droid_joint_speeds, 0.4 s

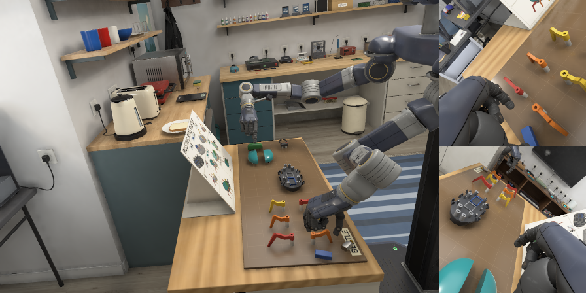R joints 31 70 -52 37 100 -95 -88, 598 -202 941, 0 25 -97, 0 97 25, 62, tips 15 -6 124, 15 99 125, 6 44 74, -10 40 66, -22 39 59. L joints -11 51 72 102 -13 -110 -81, 457 367 909, 0 0 -100, -95 31 0, 35, tips 15 -12 125, 15 -81 125, 6 -44 74, -10 -40 66, -22 -39 60. Torso joints 563. Base. Camera 643 1007 1480, 8 -90 -42, -99 -4 -12

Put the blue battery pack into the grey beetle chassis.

[0.00, 0.00, 0.00, 0.00, 0.00, 0.00, 0.00, 0.35, 0.000, 0.000, 0.000, 0.000, 0.000, 0.000, 0.000, 0.000, 0.000, 0.000, 0.000, 0.000, 0.000, 0.000, 0.000, 0.07, -0.12, 0.13, -0.17, 0.13, 0.18, -0.13, 0.64, 0.000, 0.000, 0.000, 0.000, 0.000, 0.000, 0.000, 0.000, 0.000, 0.000, 0.000, 0.000, 0.000, 0.000, 0.000, 0.000, 0.000, 0.000, 0.000]
